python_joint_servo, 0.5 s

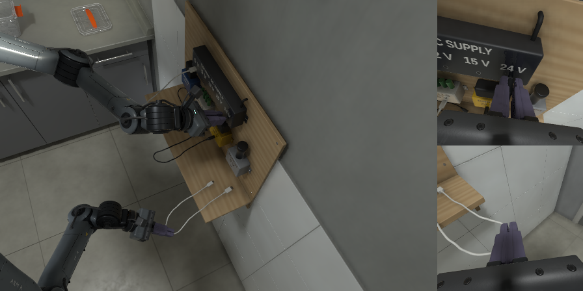R joints 2 27 -66 91 84 -42 -152, 408 -281 11, 73 -50 -47, -56 -83 0, 2. L joints 53 -2 -74 78 37 -76 -142, 653 -102 310, 88 1 -48, 1 -100 0, 10. Torso joints 585. Base. Camera 341 -546 1055, 31 41 -86, 89 -45 10
right.servo_j([0.034, 0.473, -1.150, 1.589, 1.462, -0.734, -2.661])
right.gripper.move(0.002)
left.servo_j([0.933, -0.037, -1.285, 1.363, 0.639, -1.324, -2.474])
left.gripper.move(0.010)
torso.move(0.585)
base.move(0.000, 0.000, 0.000)

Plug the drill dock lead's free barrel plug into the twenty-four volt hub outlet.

right.servo_j([0.040, 0.474, -1.147, 1.587, 1.456, -0.736, -2.659])
right.gripper.move(0.000)
left.servo_j([0.931, -0.058, -1.233, 1.312, 0.591, -1.277, -2.475])
left.gripper.move(0.000)
